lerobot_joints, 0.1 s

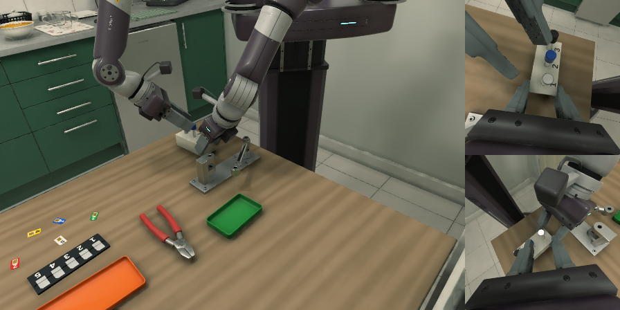R joints 54 48 44 66 -163 -64 -170, 261 -371 906, -16 68 -72, 97 22 -1, 37. L joints -55 92 -5 57 54 45 58, 261 -320 834, -41 -40 -82, -71 71 1, 50. Torso joints 823. Camera 1021 -279 1299, -83 3 -56, 6 100 -5
{"right_j1.pos": 54.5, "right_j2.pos": 48.3, "right_j3.pos": 44.5, "right_j4.pos": 66.1, "right_j5.pos": -163.3, "right_j6.pos": -63.8, "right_j7.pos": -170.3, "right_grip.pos": 40, "left_j1.pos": -55.1, "left_j2.pos": 92.1, "left_j3.pos": -5.5, "left_j4.pos": 56.6, "left_j5.pos": 53.7, "left_j6.pos": 44.5, "left_j7.pos": 58.3, "left_grip.pos": 53, "t1.pos": 822.7}

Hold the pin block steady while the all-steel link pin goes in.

{"right_j1.pos": 56.4, "right_j2.pos": 46.7, "right_j3.pos": 42.2, "right_j4.pos": 66.0, "right_j5.pos": -162.7, "right_j6.pos": -67.9, "right_j7.pos": -168.3, "right_grip.pos": 49, "left_j1.pos": -53.9, "left_j2.pos": 87.8, "left_j3.pos": -4.7, "left_j4.pos": 60.7, "left_j5.pos": 53.8, "left_j6.pos": 44.8, "left_j7.pos": 56.9, "left_grip.pos": 71, "t1.pos": 822.8}
